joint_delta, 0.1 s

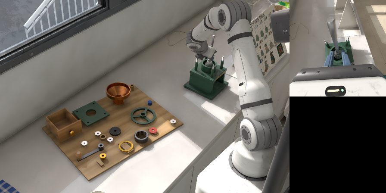R joints 29 40 99 -68 38 -66, 558 -418 192, 3 -67 -74, -100 -5 0, 25. Torso joints 536. Base. Camera -281 953 1233, 52 -57 -64, -73 -69 2

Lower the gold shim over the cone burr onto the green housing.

R467454531532527490500 B500500500
